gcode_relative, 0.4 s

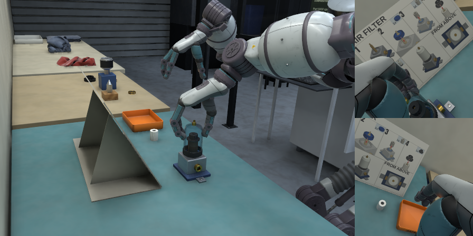R 748 -146 1031, 0 0 -100, 100 0 0, 119, tips 21 -14 152, 30 130 154, 6 130 155. L 773 184 933, 0 -1 -100, -100 -1 0, 47, tips 23 -24 153, 34 -90 154, 9 -92 154. Camera 966 1044 1293, -15 -93 -34, -99 15 4

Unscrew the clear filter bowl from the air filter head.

T1 G91 G1 X0.0 Y0.2 Z0.0
T2 G91 G1 X1.3 Y1.2 Z0.3 A-0.5 B0.1 C44.6 S31.9
